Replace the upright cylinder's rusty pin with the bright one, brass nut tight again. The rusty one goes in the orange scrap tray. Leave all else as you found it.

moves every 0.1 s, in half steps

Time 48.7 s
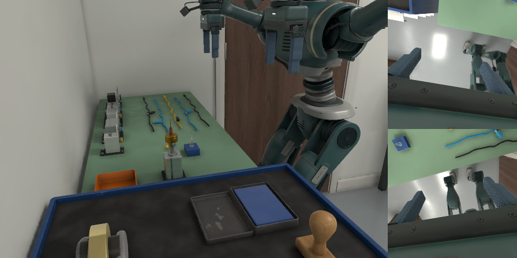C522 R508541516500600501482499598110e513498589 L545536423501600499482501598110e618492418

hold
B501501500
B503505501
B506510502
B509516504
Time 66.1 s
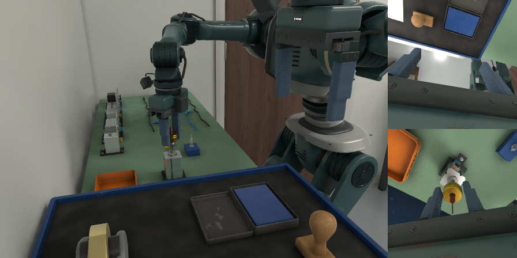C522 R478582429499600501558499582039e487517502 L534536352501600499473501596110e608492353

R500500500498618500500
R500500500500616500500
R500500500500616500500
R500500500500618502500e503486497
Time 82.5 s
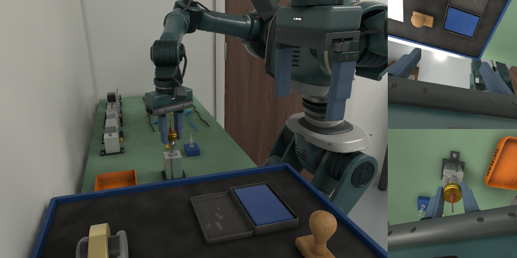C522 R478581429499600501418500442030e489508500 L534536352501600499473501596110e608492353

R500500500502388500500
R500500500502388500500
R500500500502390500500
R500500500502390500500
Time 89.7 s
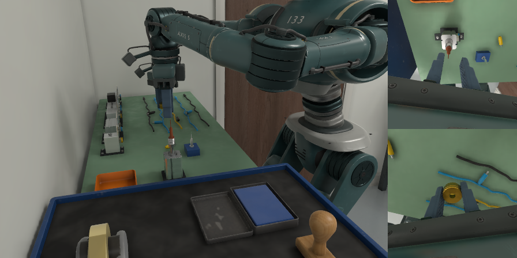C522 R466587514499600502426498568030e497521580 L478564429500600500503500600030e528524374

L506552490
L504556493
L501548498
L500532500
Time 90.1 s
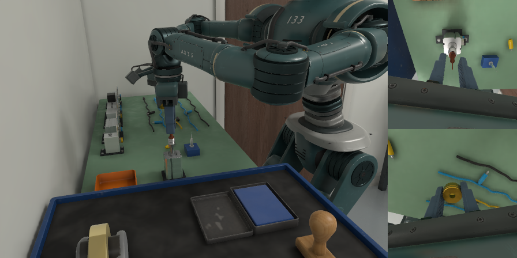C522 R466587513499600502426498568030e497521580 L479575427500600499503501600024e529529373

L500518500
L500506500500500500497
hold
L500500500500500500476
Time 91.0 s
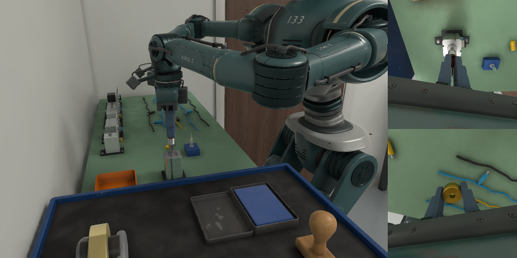C522 R466587514499600502426498568030e497521580 L479577427499600499503501600006e529530373

L500488500
L500476498
L491458496500500502500
L477452489499502506500e500470498
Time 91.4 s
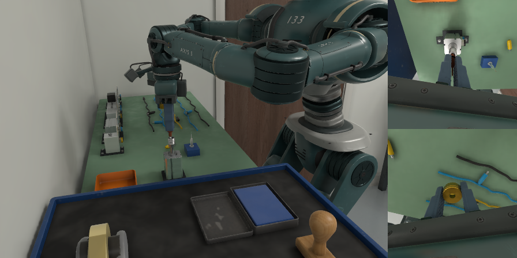C522 R466587514499600502426498568030e497521580 L477571426498600499503501600006e529528373

L445468477500502518500e503480495
L417494463503502528500e506498492
L400512455504502534500e506510492
L398520453503502536500e508516492
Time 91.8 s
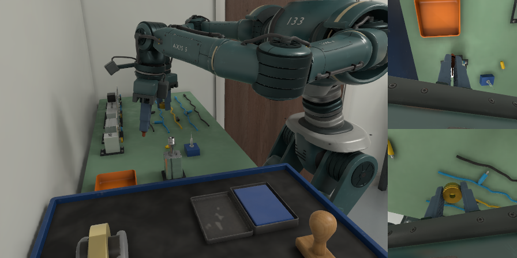C522 R466587513499600502426498568030e497522580 L461570419479598501505500600006e530526372

L403534456502502534500e507524494
L412552462501502531500
L430572468502502524500
L449582478500502518500
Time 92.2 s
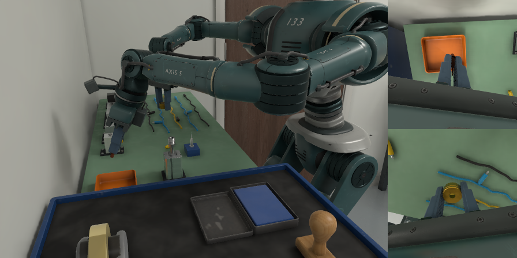C522 R466587514500600502426498568030e497522580 L444582411461592503506500600006e530533372

L468574485501500512500
L477556491500500508500
L489530497
L498512499
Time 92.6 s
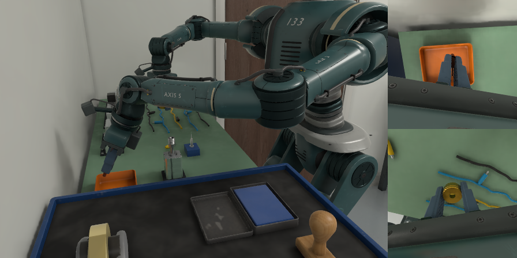C522 R466587514499600502426498568030e497522580 L440591409457590503507500600006e530539373

hold
hold
L500514500
L500528498
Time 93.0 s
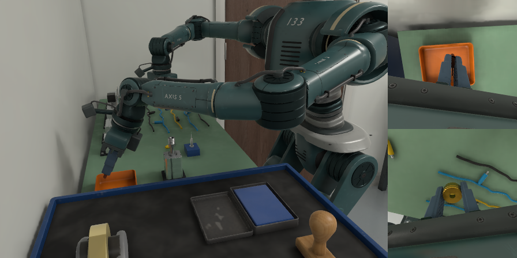C522 R466587514499600502426498568030e497522580 L440593409457590503507500600006e530540373

L501538498
L501540496
L501534496
L500524498500500502524
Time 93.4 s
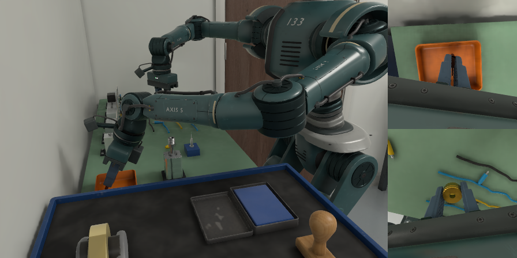C522 R466587513499600502426498568030e497522580 L440600409457590503507500600006e531544374

hold
L502504500500500500500
hold
hold
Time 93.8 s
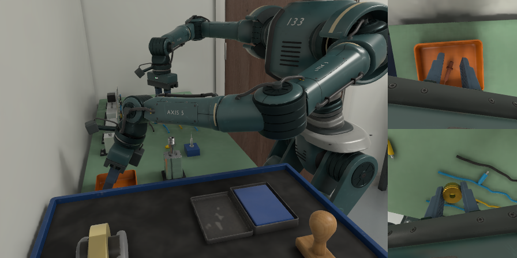C522 R466587514499600502426498568030e497522580 L440602409456590503507500600030e531544374

hold
hold
hold
hold
L503480503499500496500e498482499
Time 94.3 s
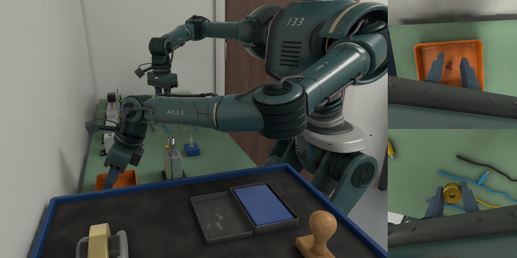C522 R466587514499600502426498568030e497522580 L440601409456590503507500600030e531544374

L506456507500500492500e492470500
L511428512499500488500e490458500
L516414515499500486500e483456506
L522402521498498482500e482448511
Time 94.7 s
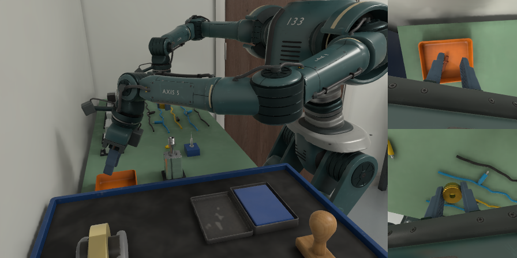C522 R466587514499600502426498568030e497522580 L442591410462592502507500600030e529537374

L532408531499498480500e479446515
L547426550499498480500
L559448564500500482500
L568474576498500484500
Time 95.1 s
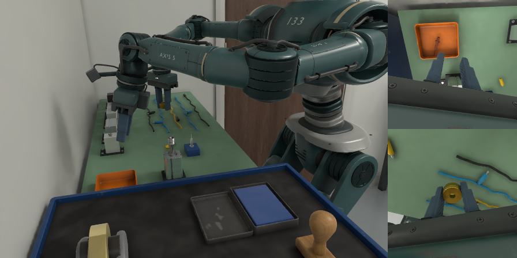C522 R466587514499600502426498568030e497522580 L452573420476597501505500600030e526528377

L573490579499498486500
L576500582499498486500
L573500581501500485500
L573502581501500485500e484500527
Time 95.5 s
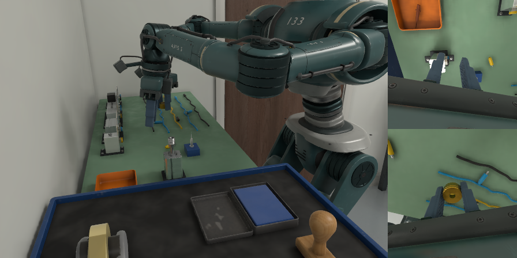C522 R466587514500600502426498568030e497522580 L467571437485599500504501600030e523528381

L573504581499500486500e481500533
L573514581499500486500e480506538
L571528577499498486500e481514540
L562550567500498490500
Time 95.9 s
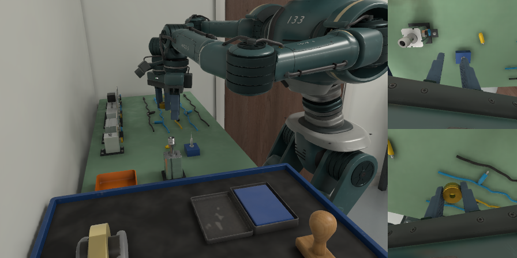C522 R466587514499600502426498568030e497521580 L482575453495600498504502600030e520529388

L551560555500500492500
L537558542
L526546529501500496500
L512526514
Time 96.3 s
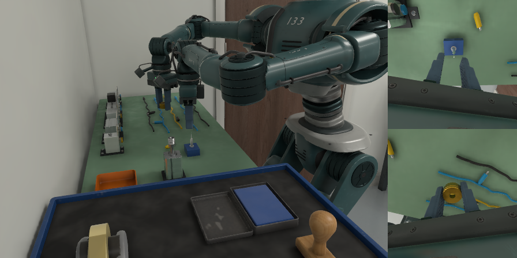C522 R466587514499600502426498568030e497522580 L490586462499600498503502600030e518536394

hold
L500500500
hold
L500502500500500500497
L498518500
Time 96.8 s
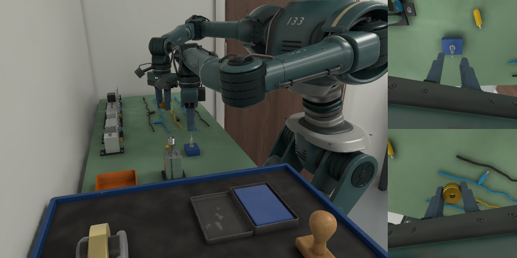C522 R466587514499600502426498568030e497522580 L491587463499600498503502600030e518536394

L498536500500500500497
L500552498
L500558498
L500548500
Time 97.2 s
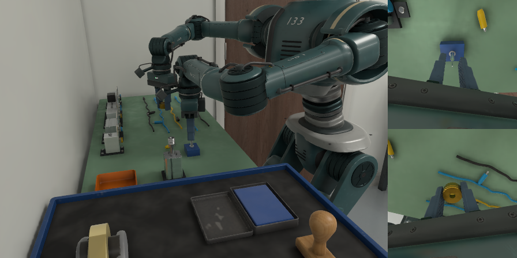C522 R466587514499600502426498568030e497522580 L490597463499600498504502600024e519541394

L500532500
L500516500
L500506500500500500497
hold
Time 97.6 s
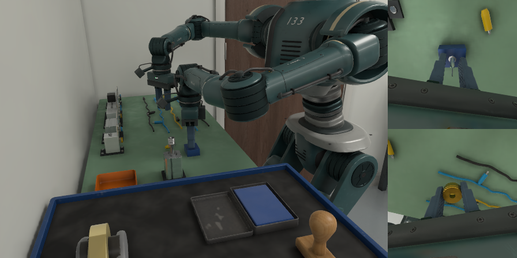C522 R466587514499600502426498568030e497522580 L490601463499600498504502600021e519544395

L500500500500500500479
hold
hold
hold
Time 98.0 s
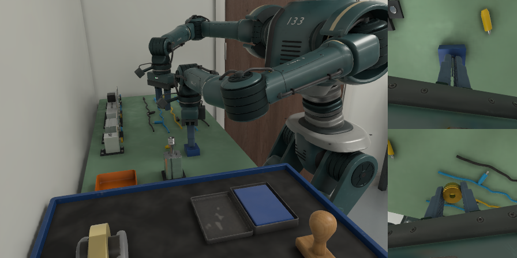C522 R466587514499600502426498568030e497522580 L490601463499600498504502600006e519544395

hold
hold
L500490500
L500476500
L500456498e495472495
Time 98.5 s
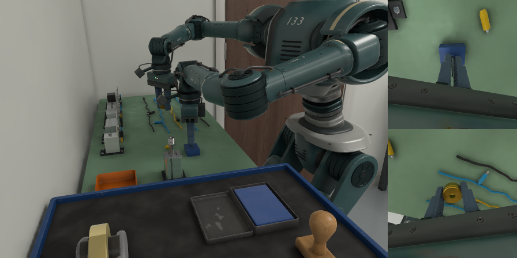C522 R466587514499600502426498568030e497522580 L490598463499600498504502600006e519543395

L499438496
L494420483
L489412466
L482420443496500501500
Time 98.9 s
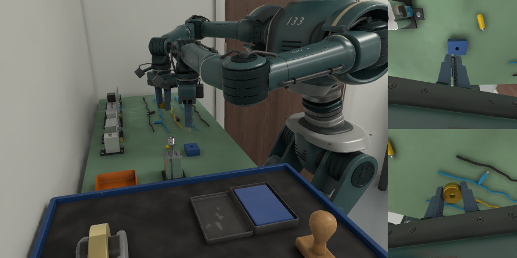C522 R466587514500600502426498568030e497522580 L489581458499600498503502600006e519535391

L476432428
L471442416494500499500
L470450413494500499500
L472468410
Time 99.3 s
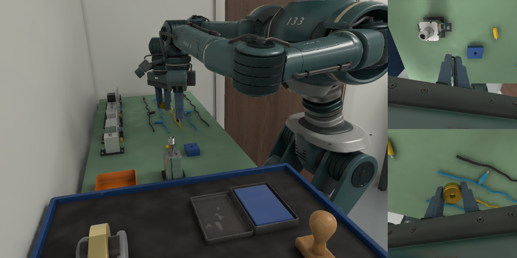C522 R466587514499600502426498568030e497522580 L483570441499600495503505600006e523527382

L472486412496500501500e525482459
L476506430
L484516452
L492516477
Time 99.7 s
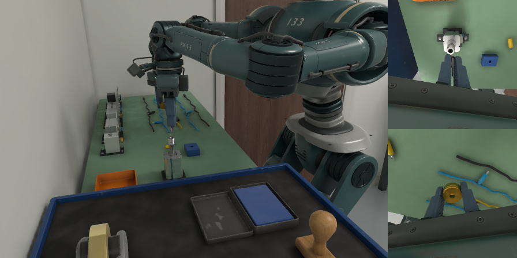C522 R466587514500600502426498568030e497522580 L479571428499600493503507600006e527526375

hold
L500502500
hold
hold
L498504500
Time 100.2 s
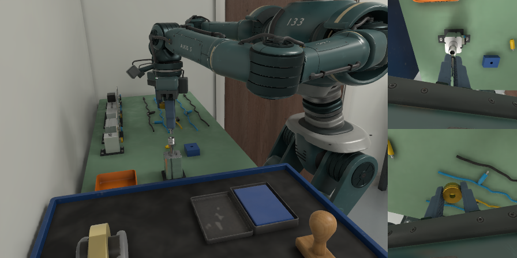C522 R466587514499600502426498568030e497522580 L479572427499600493503507600006e528527374

L498508499
L498512499
L500512498
L500512500
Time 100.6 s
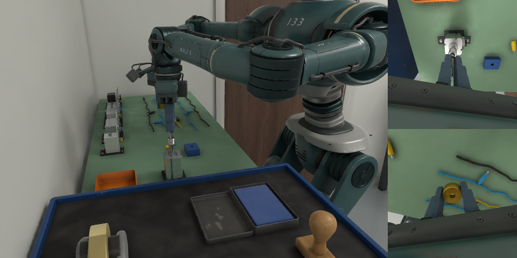C522 R466587514499600502426498568030e497522580 L479574427499600493503507600006e528528374

L500508498
L499506494
L501508494
L501512496
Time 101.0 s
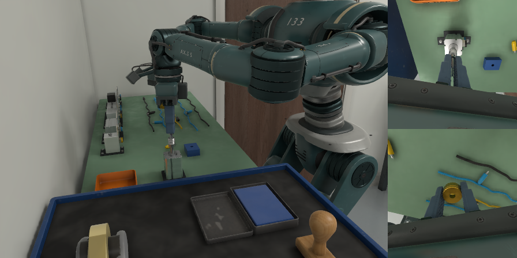C522 R466587514499600502426498568030e497522580 L479575427499600494504506600006e528528374

L501518496
L501514496
L501510496
hold
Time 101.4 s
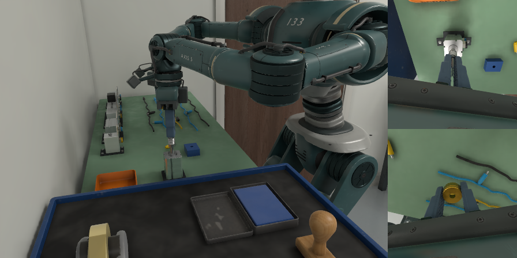C522 R466587514499600502426498568030e497522580 L479577427499600494504506600006e528530374

hold
L500500500500500500500
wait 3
R501498496 L500500500500500500524
R503492479500504500500
R506484457498508500500 L500498498
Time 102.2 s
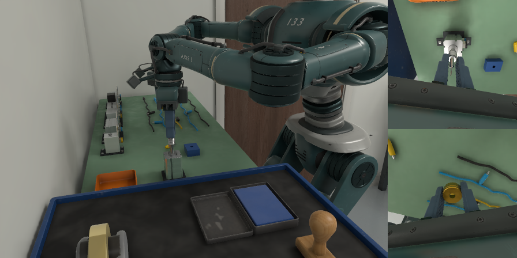C522 R466587512500600502427498568030e497522579 L479577427499600494504506600019e528530374

R508476432498512500500 L501482496498500499500
R512470415500516500500 L501458496
R515466402500518500500 L501432496
R516464397498520500500 L505418488500500500503
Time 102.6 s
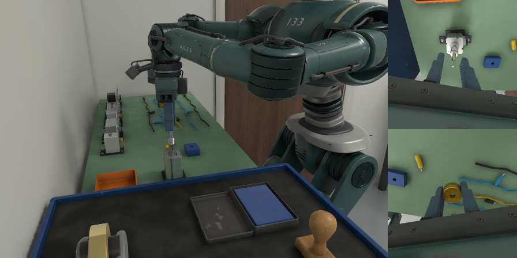C522 R468582498499600502434498575030e489520566 L479572426499600493504507600030e528526374

R516464397498520500500e466476412 L523432461500496500500e527456469
R516464399500518500500 L539460433500492500506e554460441
R518464397500518500500 L550480411500490500500e568478432
R516464397498518500500 L552488409500492500503e572494435
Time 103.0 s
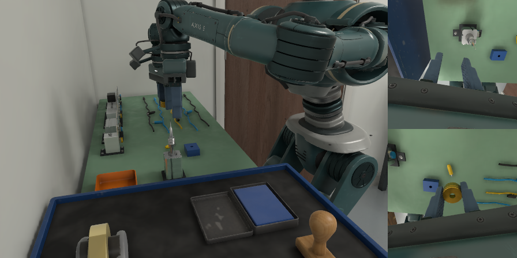C522 R472573474499600502446498584030e483515547 L486559414499600493499507600036e537519365

R514464400498520500500 L554490409500492500500e576502440
R514466400498520500500 L554492410500492500503e579504445
R516468397500520500500 L554492409500492498500e583500451
R515472395500518500500 L552492409500492498503
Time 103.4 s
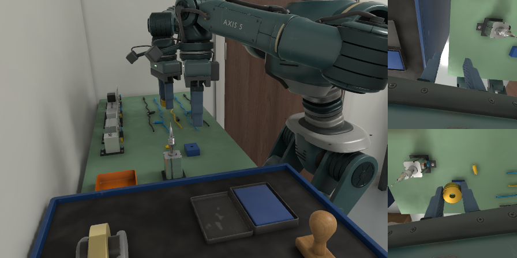C522 R474567456499600501457498590030e482511526 L496558398499600494494506600042e554519353

R516484397498520500500 L552490409498490500500
R515496402498520500500 L552490409498490500503
R513504419498518500500 L550490411500492500500
R508506440498514500500 L547492416500492498500
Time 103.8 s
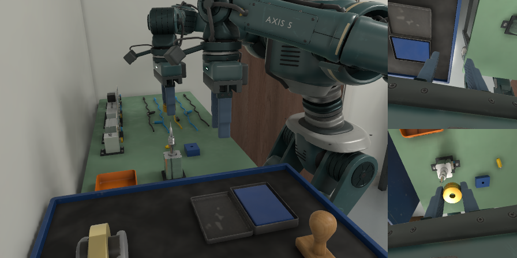C522 R477564433499600501472498596030e486511506 L508556377500600494487506599048e572520346

R503504470 L541492432
L529494452498496500500
L514496474
L504500491500498500500
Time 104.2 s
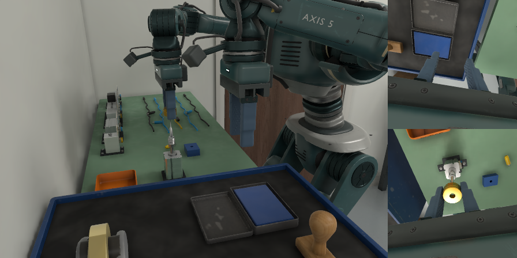C522 R478565429499600501475499597030e487511503 L514555366500600493484507598048e582521344

R500500500
hold
R500502500 L500500502
R500522500
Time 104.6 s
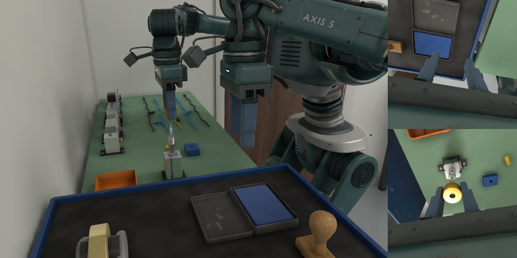C522 R478565429499600501475499597030e487511503 L514555366500600493483507598048e582521344

R498544499
R498554500
R500550500
R500540500
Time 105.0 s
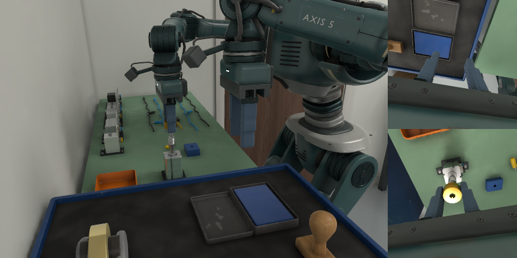C522 R478575429499600501474499597030e487516503 L514555366500600493483507598048e582521344

R500530500
R500526500
R500522500
R500514500
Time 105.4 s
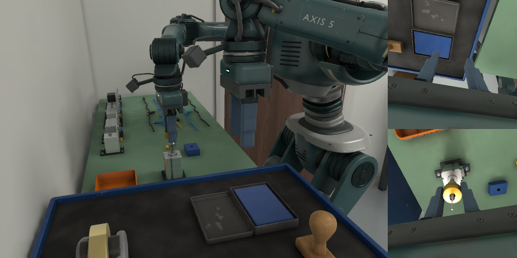C522 R478581429499600501474499597030e486519502 L514555366500600493483507598048e582521344

hold
hold
R500502500500544502500
R500504500500588502500
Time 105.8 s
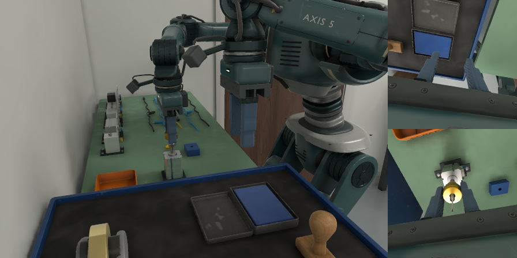C522 R478581429499600501485499599030e486519502 L514555366500600493483507598048e582521344

R500504500500610500500
R500504500500612500500
R500504500500612502500
R500504500500612502500
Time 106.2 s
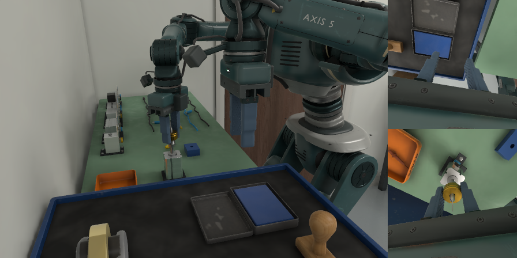C522 R478581429499600501551500586030e487518502 L514555366500600493483507598048e582521344

R500504498498612500500
R500504498498612500500
R500504498499612502500e502488500
R500504498499610502500
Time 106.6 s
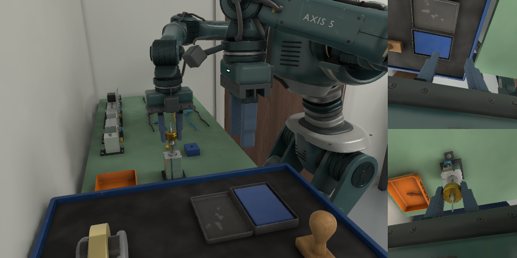C522 R478581429499600501599501514030e487517502 L514555366500600493483507598048e582521344

R500504498499610502500
R500504498499612502500
R500504498499612502500
R498504499499612502500
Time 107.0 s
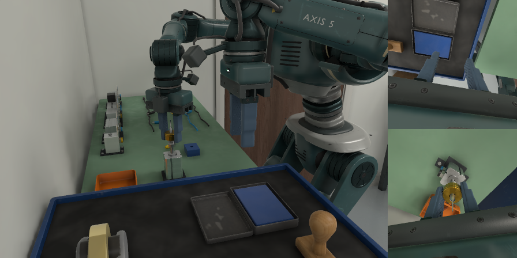C522 R478581429499600501585501448030e487516502 L514555366500600493483507598048e582521344

R498504499499612502500
R498504499499612502500
R498504499500612502500
R498504499500612502500
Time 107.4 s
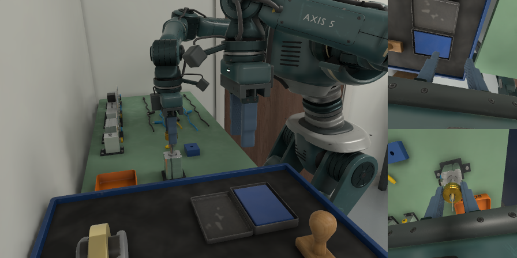C522 R478581429499600501523501403030e487514501 L514555366500600493483507598048e582521344

R498504499500612502500e505484497
R498504499500610502500
R498504499500610502500
R498504499500612502500
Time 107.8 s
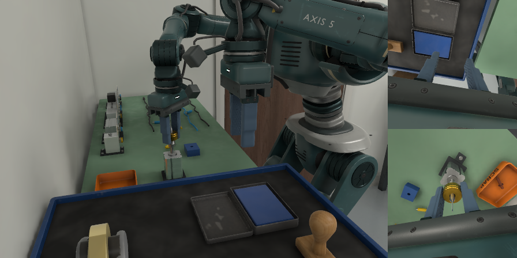C522 R478581429499600501439500421030e488511501 L514555366500600493483507598048e582521344

R498504500500612502500
R498504500500604502500
R498504500500568502500
R500504500500528502500
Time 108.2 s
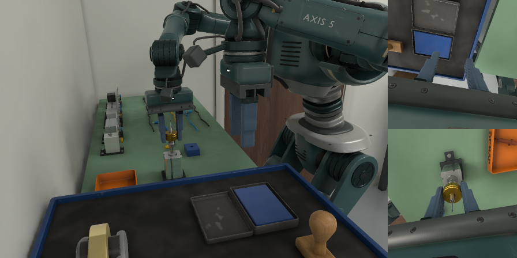C522 R478581429499600501403500476030e489509500 L514555366500600493483507598048e582521344

hold
hold
R500500500500500500500
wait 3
R500500500500500500510
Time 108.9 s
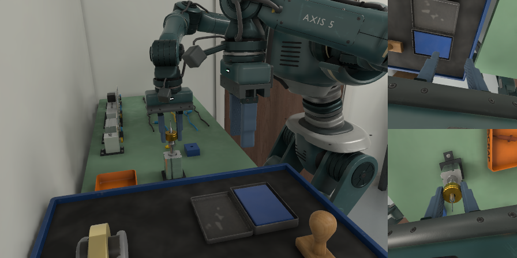C522 R478581429499600501402500479030e489509500 L514555366500600493483507598048e582521344

R500500500500500500509
hold
hold
R500500500500498500500
R500502500500464502500
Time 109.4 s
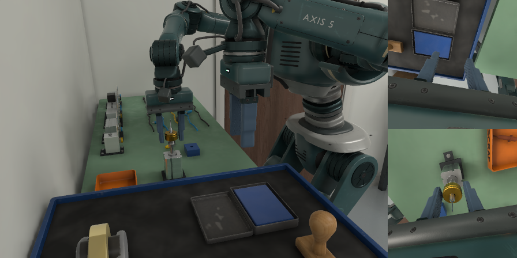C522 R478581429499600501402500478039e489509500 L514555366500600493483507598048e582521344

R498502500500422502500
R498502500500398500500
R500502500502392500500
R500500500502390500500
